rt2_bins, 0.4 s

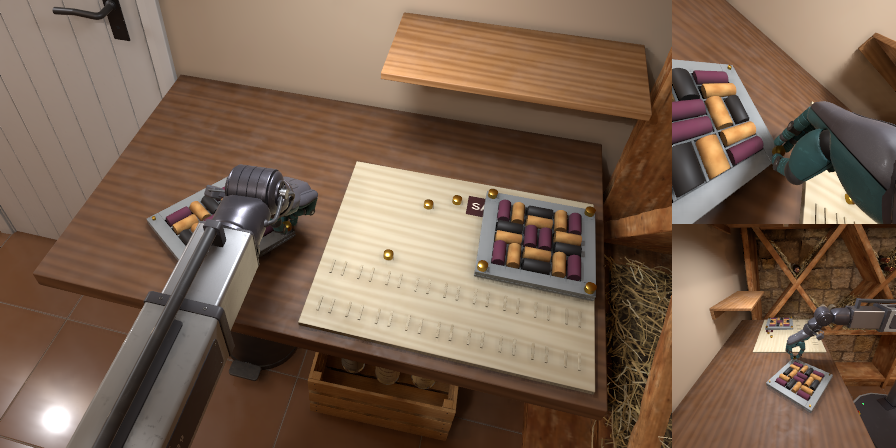R 722 -169 898, 0 1 -100, 93 -36 0, 10, tips 15 35 121, 24 60 122, 6 60 122, -8 29 64, -17 31 56. Base. Camera 2 -270 1725, 66 1 -75, 1 -100 0

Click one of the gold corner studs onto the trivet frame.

0 128 128 122 128 128 128 255 128 128 128 128 128 128 128 128 128 128 128 128 128 128 128 128 128 128
